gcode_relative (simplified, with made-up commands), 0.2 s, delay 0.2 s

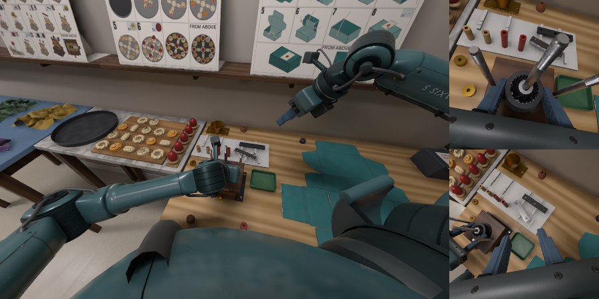R 400 -329 277, 48 15 -87, 29 -96 -1, 44. L 407 -137 106, 57 -38 -73, -54 -84 1, 57. Base. Head -20 46. Camera 105 -27 530, 66 -24 -72, -34 -94 0

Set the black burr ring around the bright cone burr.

T2 G91 G1 X0.0 Y0.7 Z-0.4 A0.0 B0.0 C0.0 S72.4
